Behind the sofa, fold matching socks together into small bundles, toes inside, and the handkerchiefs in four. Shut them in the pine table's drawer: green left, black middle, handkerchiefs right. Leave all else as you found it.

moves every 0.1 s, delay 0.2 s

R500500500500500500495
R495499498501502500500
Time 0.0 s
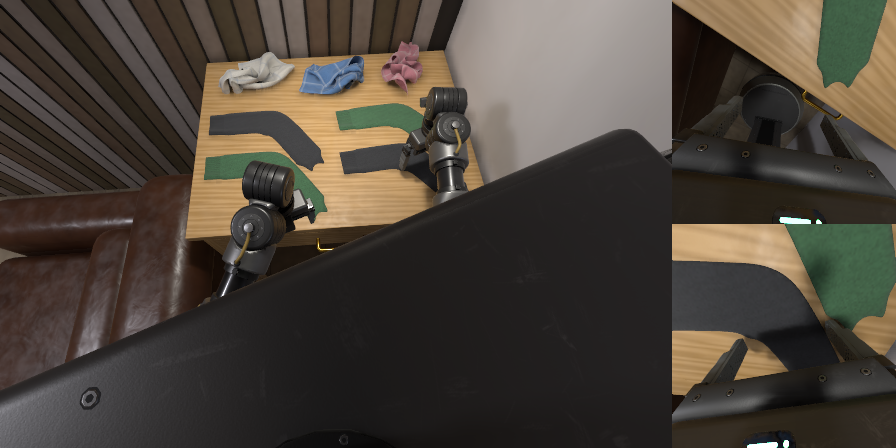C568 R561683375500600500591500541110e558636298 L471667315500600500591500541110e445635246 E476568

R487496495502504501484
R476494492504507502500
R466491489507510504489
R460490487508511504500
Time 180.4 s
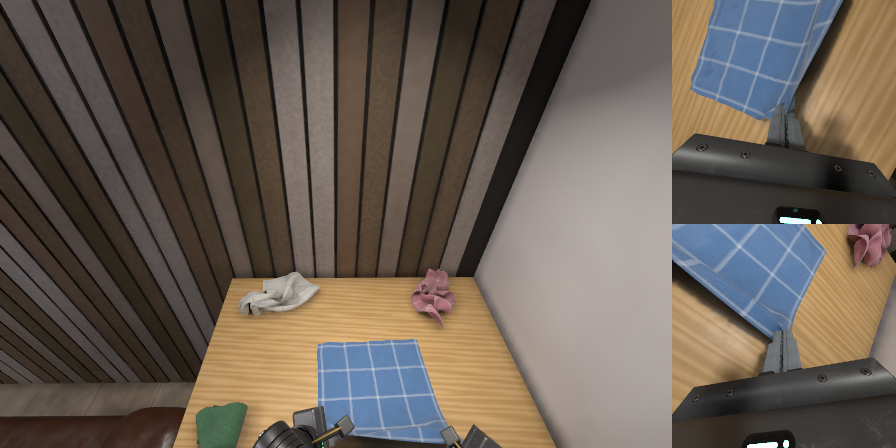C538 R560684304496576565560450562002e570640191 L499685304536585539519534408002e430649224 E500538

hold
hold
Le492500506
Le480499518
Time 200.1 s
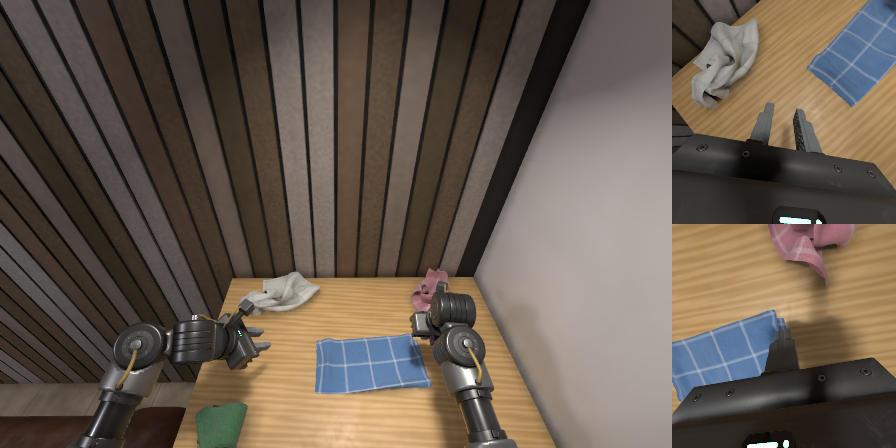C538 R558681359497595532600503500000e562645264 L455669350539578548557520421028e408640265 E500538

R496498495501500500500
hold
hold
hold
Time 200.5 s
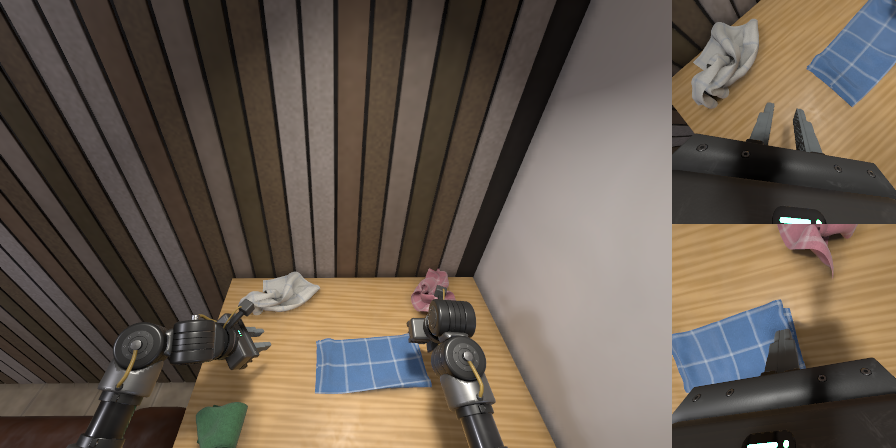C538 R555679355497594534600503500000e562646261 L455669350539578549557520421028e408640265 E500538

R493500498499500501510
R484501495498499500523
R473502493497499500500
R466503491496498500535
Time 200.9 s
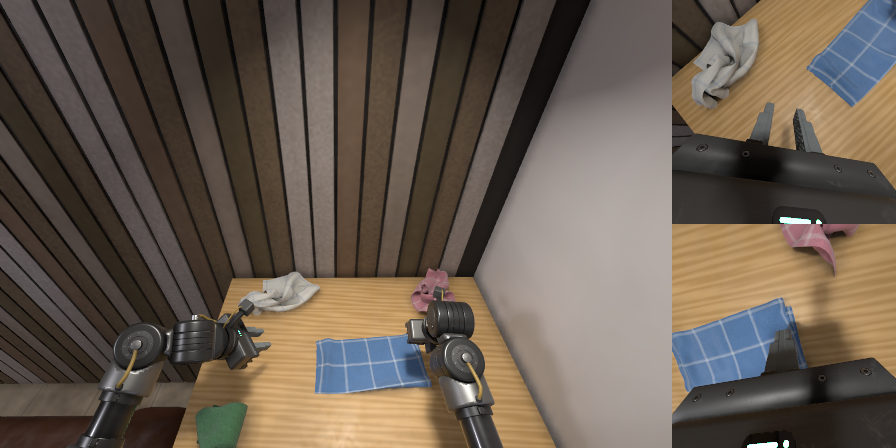C538 R552679354496594533600504501000e562646261 L455669350539578549557521421028e407640265 E500538

R462505491495498500500
R461507491494498499513
R461509493494497499500
R463512494493496500500
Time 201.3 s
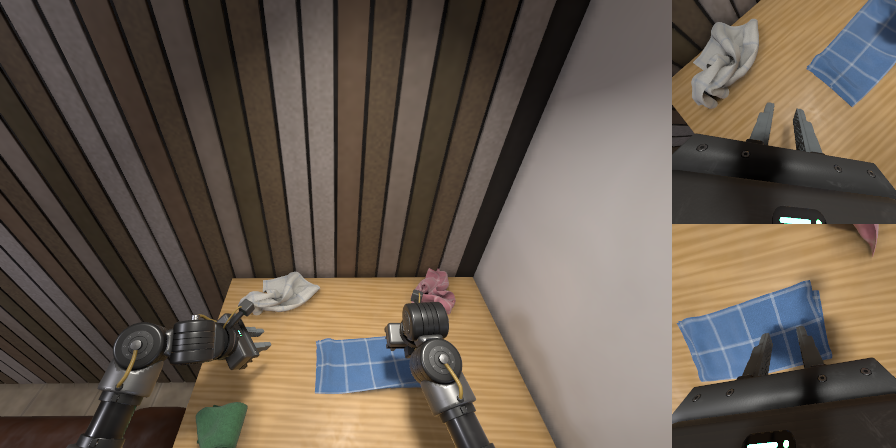C538 R538681351497596527600503503042e561645264 L455669350539578549557521421028e408641265 E500538

R466518495492496499500
R472522497493497498500
R483524498496498498500
R494520499
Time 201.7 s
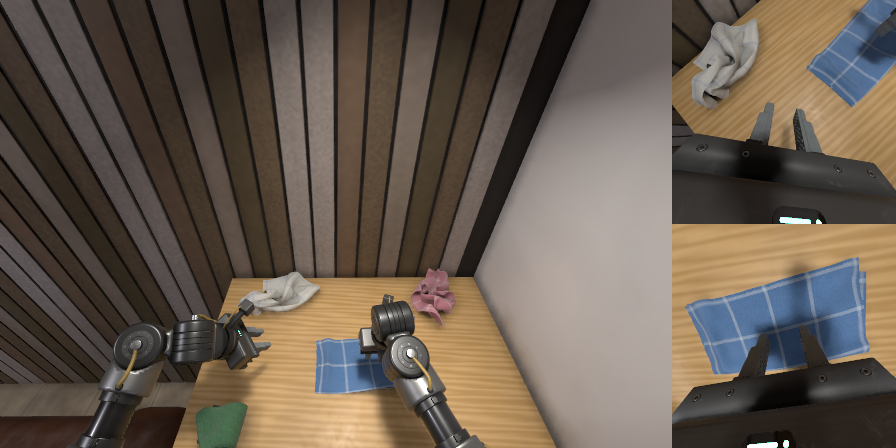C538 R524688349498599517600501507042e555643269 L455669350539578549557521421028e408641265 E500538

R500512499
hold
hold
hold
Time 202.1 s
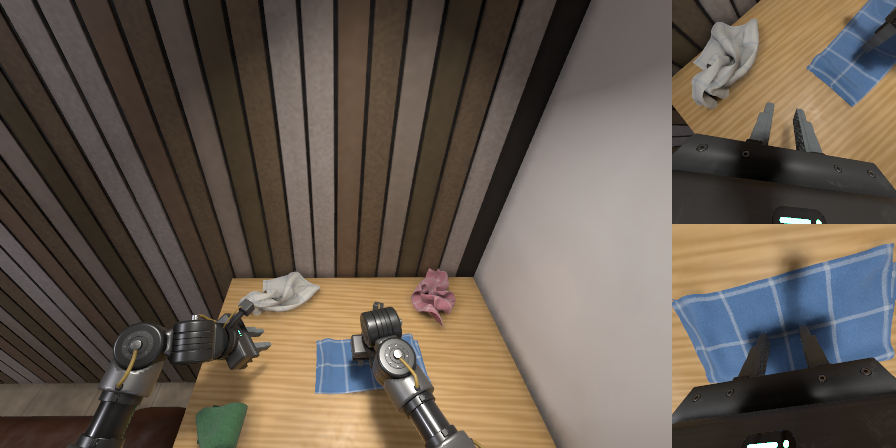C538 R522694349498599515600500508042e553642269 L455669350539578549557521421028e407640265 E500538

hold
R500501500
R500502500
R500503500
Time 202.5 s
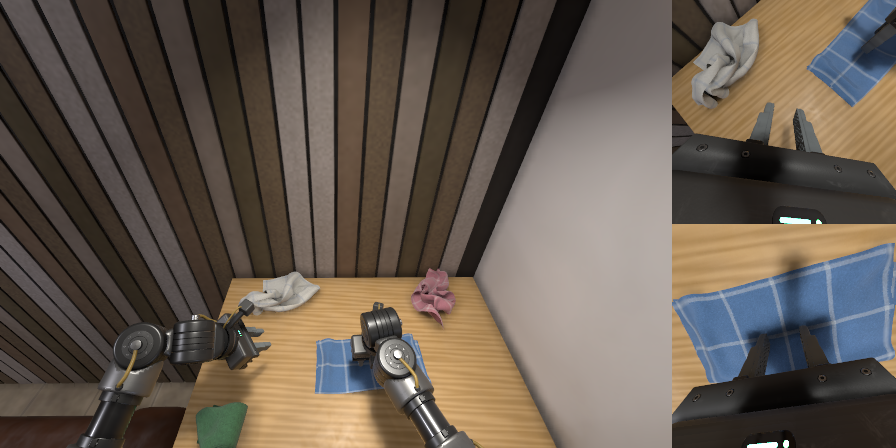C538 R523694349498599516600500508042e553642269 L455669350539578548557520421028e408640265 E500538

R500503500
R500504500
R500504500
R500504500
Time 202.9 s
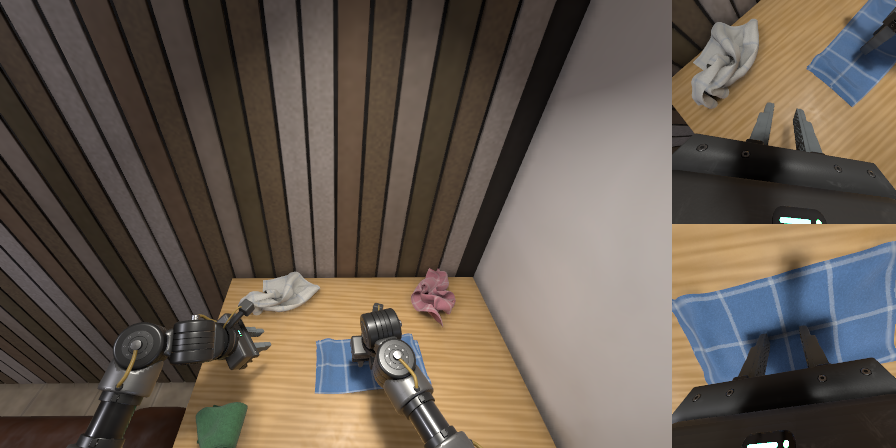C538 R523695349498599516600500508042e553642268 L455669350539578549557520421028e408640265 E500538

R500503500
R500504500500500500493
hold
hold
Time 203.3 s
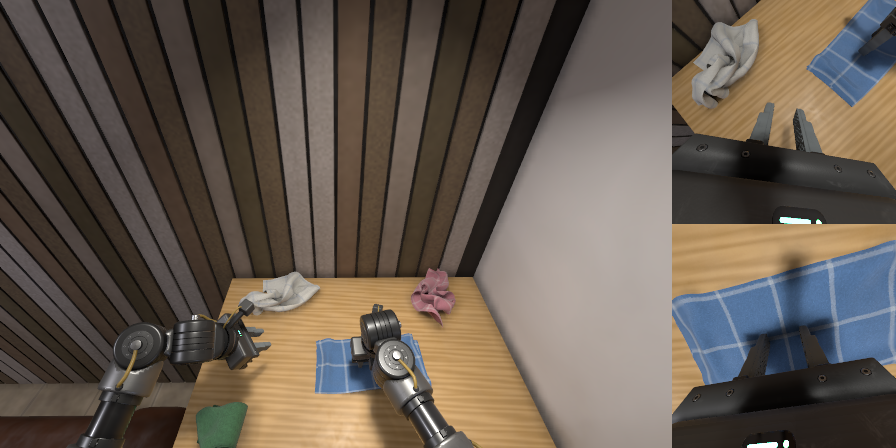C538 R522696349498599516600500508041e553642269 L455669351539578549557521421028e408641265 E500538

hold
R501503499499500500494
hold
hold
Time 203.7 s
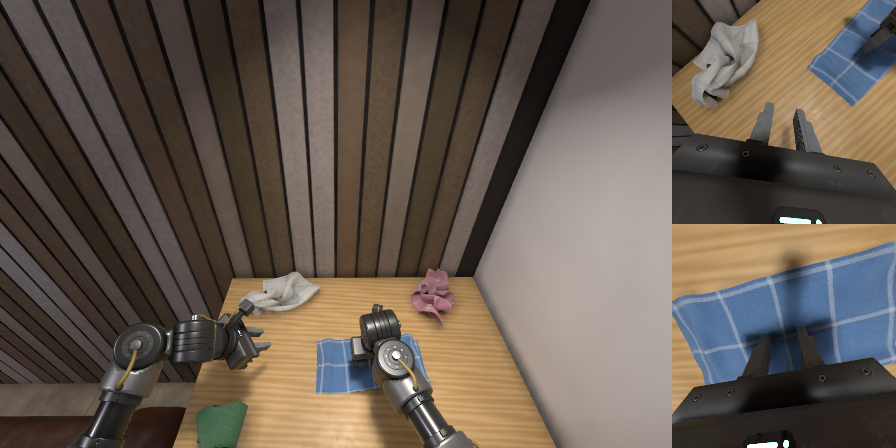C538 R522696349499599516600500508030e553642269 L455669351539578549557521421028e408641265 E500538

hold
R500504499500500500493
hold
hold
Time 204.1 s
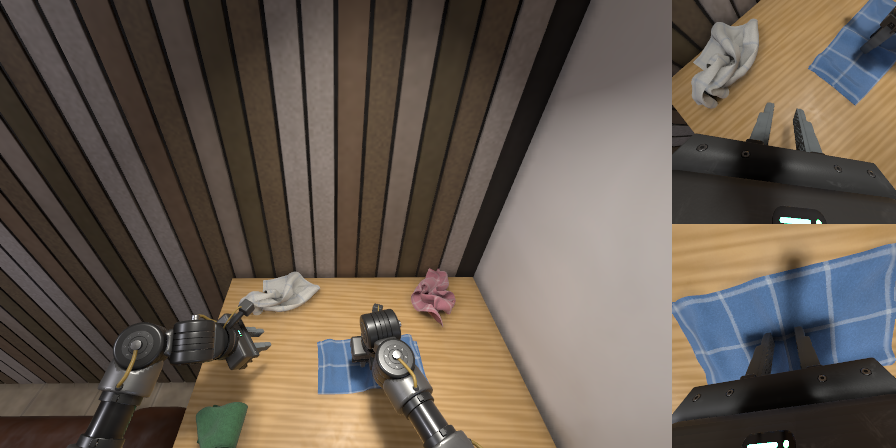C538 R522696349498599515600500508024e553642269 L455669351539578549557521421028e408641265 E500538

R501503500
R501503500500500500493
hold
R500504499
hold
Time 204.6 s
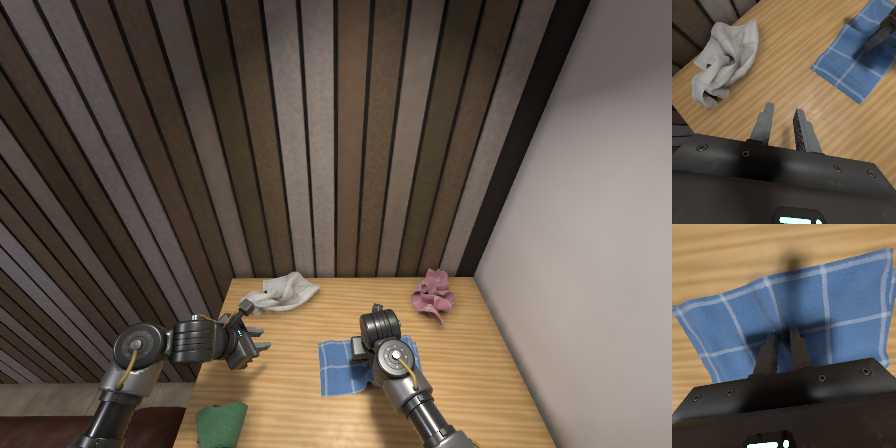C538 R523696349499599516600500508017e553642269 L455669351539578549557521421028e408641265 E500538

R501503499499500500494
hold
hold
R500504499
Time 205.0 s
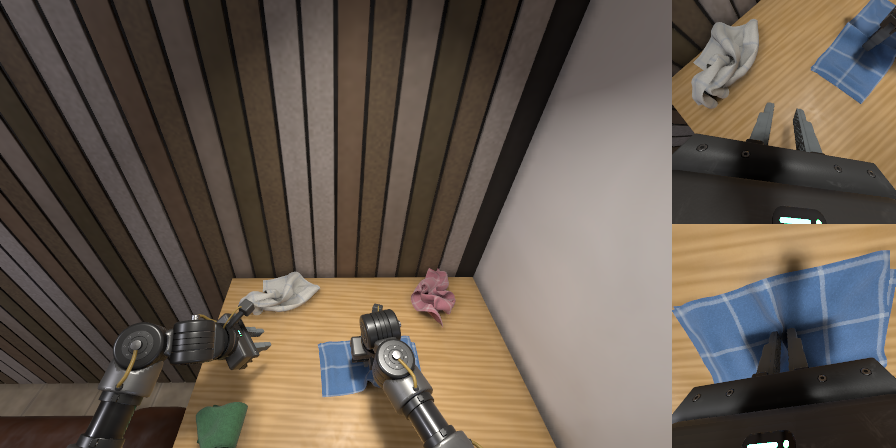C538 R523696349498599515600500508011e553642269 L455669350539578549557521421028e408641265 E500538

R500504499500500500496
hold
R501503499500500500503
hold
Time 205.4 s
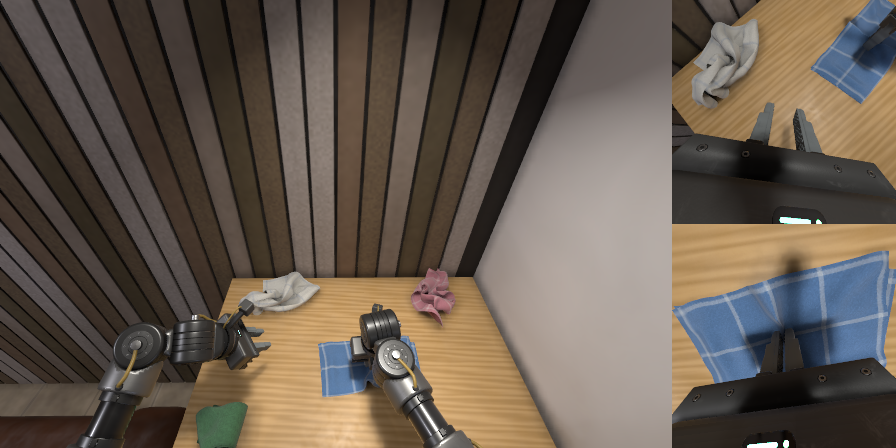C538 R522696349498599516600500508005e553642269 L455669351539578549557521421028e408641265 E500538

R501504499500500500495
hold
hold
hold
hold
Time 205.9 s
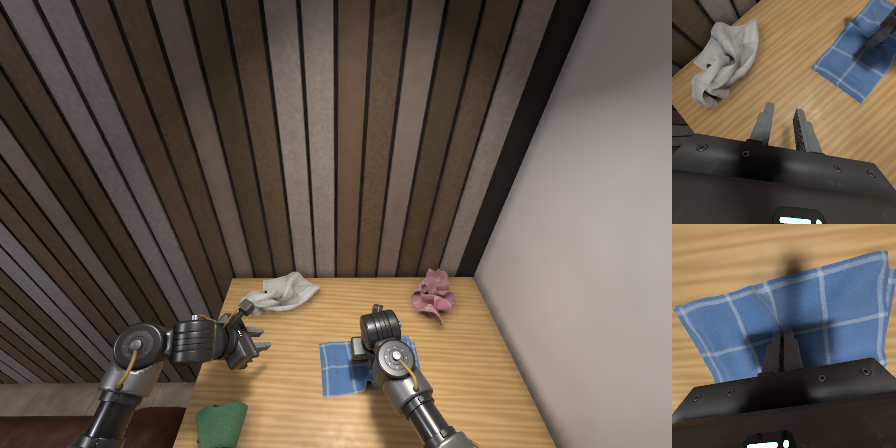C538 R522696349498599516600500508002e553643269 L455669351539578549557521421028e408641265 E500538

hold
R501500500
R501495500
R501490500
R500487500
R500487499
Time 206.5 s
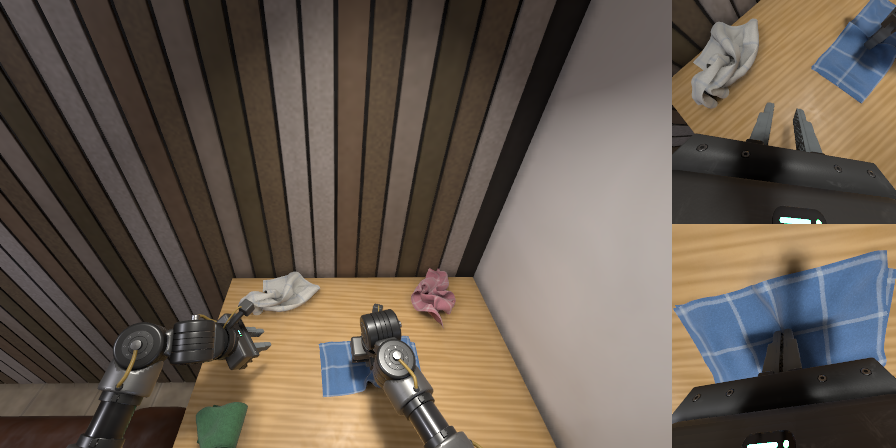C538 R523695349498599516600500508002e553642268 L455669350539578548557520421028e408640264 E500538

R500487500
R500490500
R500492500
hold
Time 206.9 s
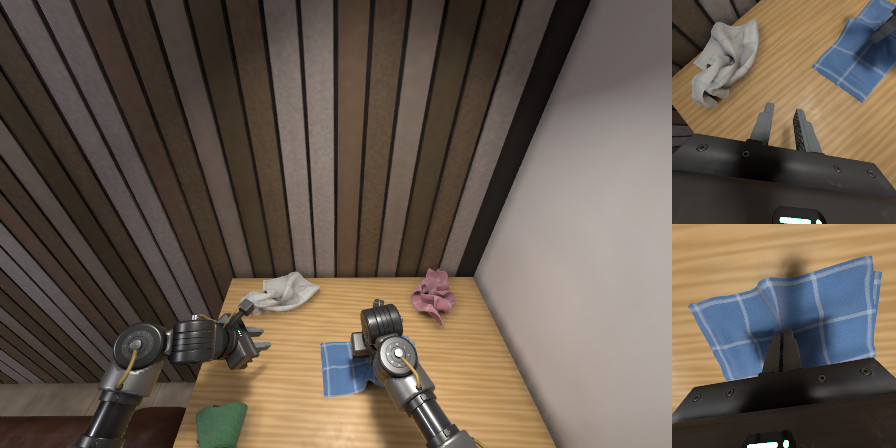C538 R523689349498599516600500508002e554642269 L455669350539578549557521421028e408640265 E500538

hold
hold
hold
R500495501
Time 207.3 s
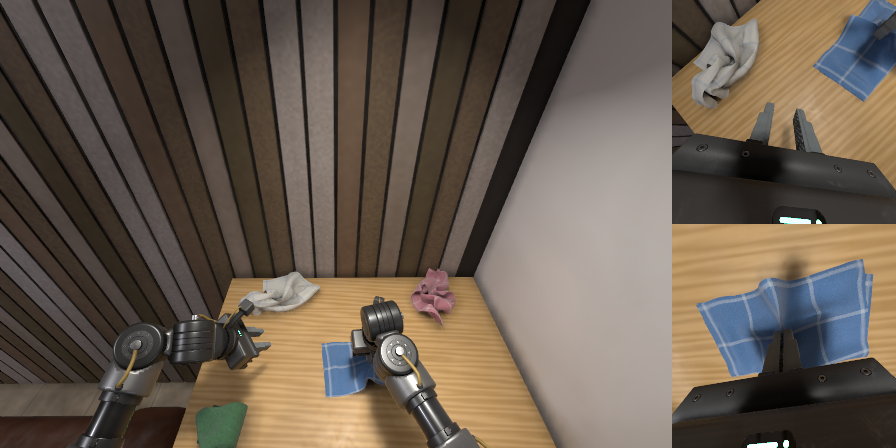C538 R523688349498599516600500508002e554642269 L455669350539578549557520421028e408640265 E500538

R500488501501500500500
R501481501503501500500
R501476500504501501500
R501474501504500501500
R500473501504501500500
